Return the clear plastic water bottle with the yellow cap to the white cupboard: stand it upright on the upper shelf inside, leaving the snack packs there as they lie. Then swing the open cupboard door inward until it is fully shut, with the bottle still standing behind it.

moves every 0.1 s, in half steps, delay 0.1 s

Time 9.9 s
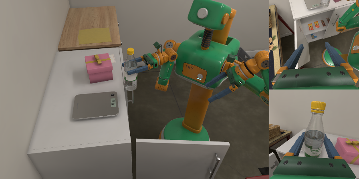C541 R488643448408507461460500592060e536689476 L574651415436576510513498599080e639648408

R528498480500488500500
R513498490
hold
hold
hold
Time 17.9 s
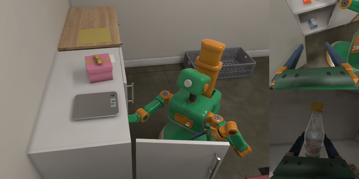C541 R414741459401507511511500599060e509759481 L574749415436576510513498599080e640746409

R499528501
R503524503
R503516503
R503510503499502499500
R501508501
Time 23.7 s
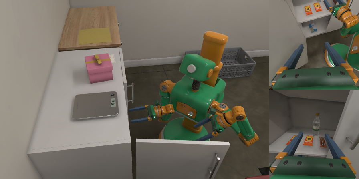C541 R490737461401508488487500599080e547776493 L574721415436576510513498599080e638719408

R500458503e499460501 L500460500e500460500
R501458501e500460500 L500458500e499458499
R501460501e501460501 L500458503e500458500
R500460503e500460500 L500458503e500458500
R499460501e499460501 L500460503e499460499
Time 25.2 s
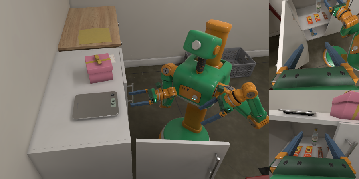C541 R490702461401508487487500599080e547742493 L574687415436576510513498599080e639685408

R499460501e500460503 L499462501e500460500
R499468501e501464510 L500468503e506464500
R500476503e500472511 L500476503e506472500
R500484503e499484504 L500484503e501484501
hold
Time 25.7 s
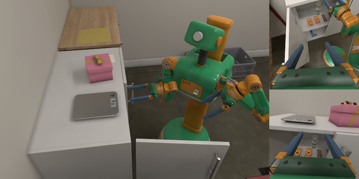C541 R490693461401508487487500599080e547732495 L574677415436576510513498599080e640675409

hold
hold
hold
R501506504 L497500492499496499472
R504518507500502497500 L490502476499494496460e493492499
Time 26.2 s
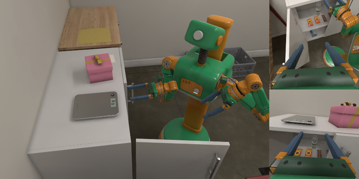C541 R490692461401508487487500599080e547731495 L574677415436576510513498599080e640674409

R504534507501504493500 L483504455499490496460e490486499
R504550507501506490500 L477506432497484494460e483484497
R506568511500508486500 L473510414497478492470e469482494
R507584516500508483500 L470514403496476490500e463480495
R509596517500510480500 L471520398496476490500e459482496
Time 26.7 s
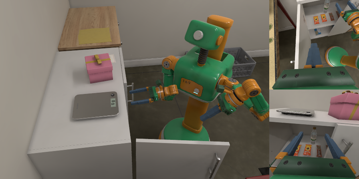C541 R491701462401513491491500600080e549733501 L570678402439579504504497600000e635671408

R510606516501510479500 L473524400494478492500e453484496
R511610517503510477500 L477532410494482492500
R511608520501512476500 L481540422496484493500
R514606523498512476500 L483550438496488496500
R519602527498510476500e514500528 L483554458496492499500
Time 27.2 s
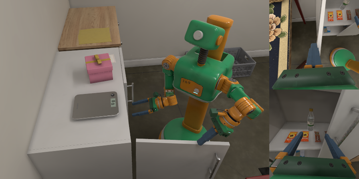C541 R494732467405532501501500600080e555735512 L562687375447585494485498599000e622667407

R524598535500506475500e513500535 L487548482
R527594544498506473500e516498541 L493540501
R530588552497504475500e517494548 L497524523497500500500
R534584559497504475500e517490556 L499510538
R537580562498502473500e514486559 L499502552500502500500
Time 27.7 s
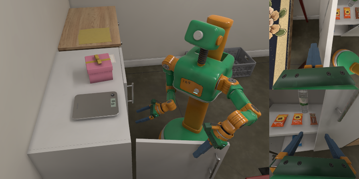C541 R500759477414551506508501600080e560734523 L559698371448585490482500598000e623673406

R538578563500502475500e512482559 L499500561500504500500
R540578568500502475500 L498500574500506500500
R538578566498502473500 L495498579501508499500
R537572562498502476500 L488500583503508500500
R533564555498502479500 L482500586503508500500
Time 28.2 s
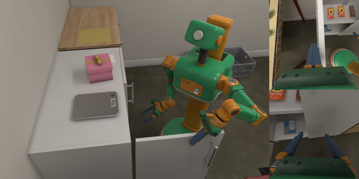C541 R511780494428570506509500600080e563729540 L559699388448585491485502599000e630676406

R528554545499502482500 L475500588503510500500
R523542537500502486500 L469498588503510500500
R514528525500500489500 L464498585501508501500
R509516514e490496510 L458500582501508501500
R506508508500500497500 L452500577503508503500
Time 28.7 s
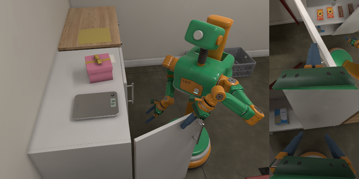C541 R518794505439579505509501600080e563725547 L552699411447585494492502600000e625675406

L447498574503508503500
L441498571503508503500
L438498565501506504500
R500500500 L432498560501506504500
L430498554500506506500
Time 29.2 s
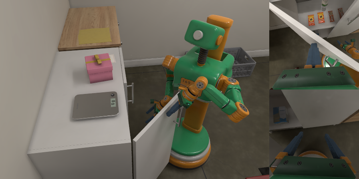C541 R518795506441580505509500600080e562724548 L537699430446584498498501600000e608672408

L428498547500506506500
L428498541500504506500
L432498534500504506500
L436498527500504506500
L441496520500502506500
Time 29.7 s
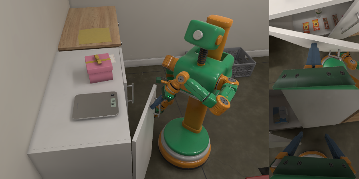C541 R518795506441580505509500600080e562724548 L518700442444583501502500600000e591670416

L443498514499502507500
L451498510
L456496507500500506500
L460496506500500506500
L463498503500502506500
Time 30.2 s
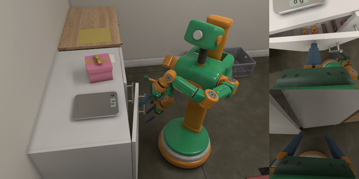C541 R518795506441580505509500600080e562724548 L503699446442581502504500600000e581669425

L467498502
L472498500
L476498499499500504500
L482498499
L489498500
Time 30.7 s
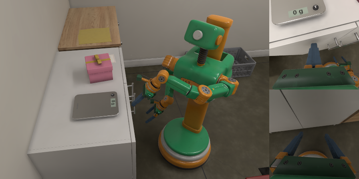C541 R518795506441580505509500600080e562724548 L494699447440580503505500600000e576669432

L492498500
hold
L497498500
hold
hold
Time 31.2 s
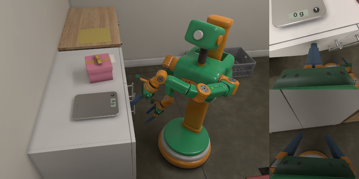C541 R518795506440580505509500600080e562724548 L492699447440580503505500600000e575669434

L504494501
L514488503
L533482504
L548474505500500500540
L561468507500500500540
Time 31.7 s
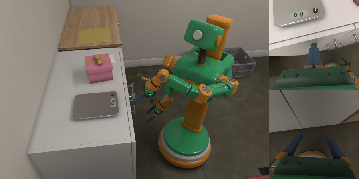C541 R518795506441580505509501600080e562724548 L495697448439579503505501600000e577668431

L565466508500502500540
L561468507501502499540
L554472505501500499528
L540480505
L525488506
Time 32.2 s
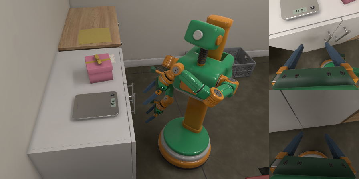C541 R518795506441580505509500600080e562724548 L511688449438578503505501600080e586664422

L513494501
hold
hold
hold
hold
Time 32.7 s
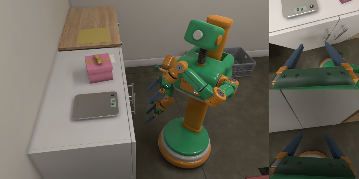C541 R518795506441580505509500600080e562724548 L514687449439579503505501600080e587663421

hold
L504500499
hold
hold
hold
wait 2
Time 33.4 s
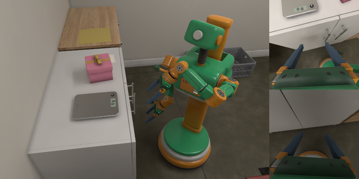C541 R518795506441580505509500600080e562724548 L514687449439579503505501600080e588663421

hold
hold
hold
hold
hold
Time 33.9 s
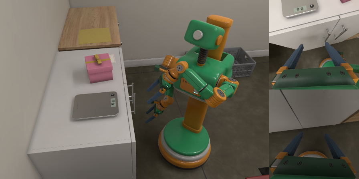C541 R518795506441580505509500600080e562724548 L514687449439579503505501600080e588663421

done
